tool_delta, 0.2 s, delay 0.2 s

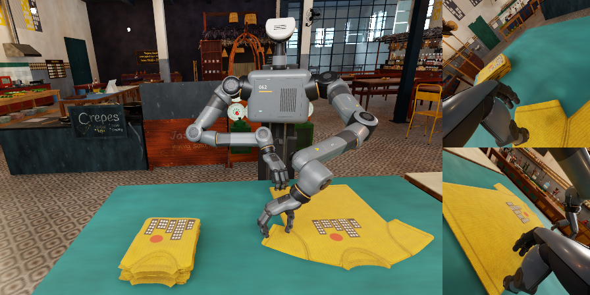R 232 516 1014, 0 100 0, 36 0 -93, 52, tips 17 12 123, 27 81 124, 6 81 124, -16 81 121. L 162 517 699, -1 100 0, 100 1 -8, 51, tips 17 -13 123, 27 -80 125, 6 -81 124, -16 -81 121. Base. Camera 1367, -1 32 95, 100 3 0

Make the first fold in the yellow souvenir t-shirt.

R499500510500500500501t500500500i500500500m500500500r500500500 L501500510500500500501t500500500i500500500m500500500r500500500 B500500500
